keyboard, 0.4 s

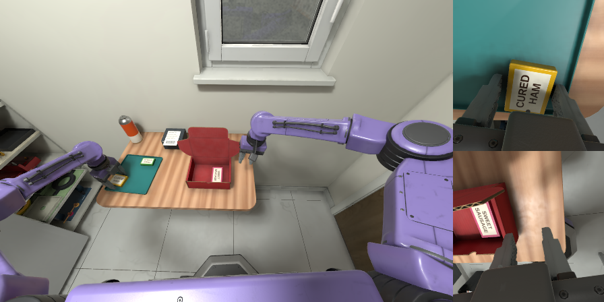R 84 538 397, -17 98 1, 98 17 -3, 36. L -524 656 368, 0 100 0, -21 0 -98, 69. Base. Camera 675, 0 77 64, 100 0 0

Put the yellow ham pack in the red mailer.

L> x6
